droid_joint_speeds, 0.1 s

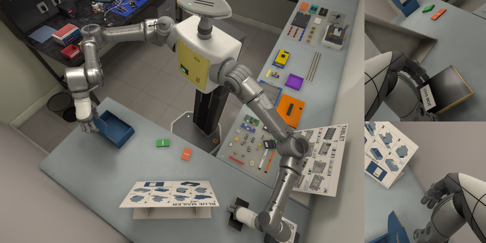R joints 72 56 -58 111 78 -62 20, 662 -99 332, 0 1 -100, 62 78 1, 51, tips 13 17 134, 25 85 135, 7 84 135, -11 85 131. L joints -6 71 3 77 110 -80 -89, 398 656 53, 1 -1 -100, -37 93 -1, 67, tips 11 -7 134, 26 -89 135, 7 -90 135, -11 -46 60. Torso joints 809. Base. Camera 635 484 1092, -33 -36 -87, -74 68 0

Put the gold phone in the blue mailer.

[0.00, 0.00, 0.00, 0.00, 0.00, 0.00, 0.00, 0.50, 0.000, 0.000, 0.000, 0.000, 0.000, 0.000, 0.000, 0.000, 0.000, 0.000, 0.000, 0.000, -0.73, 0.31, 0.32, 0.72, 0.32, 0.38, 0.29, 0.49, 0.000, 0.000, 0.000, 0.000, 0.000, 0.000, 0.000, 0.000, 0.000, 0.000, 0.000, 0.000, -0.002, 0.000, 0.000, 0.00]
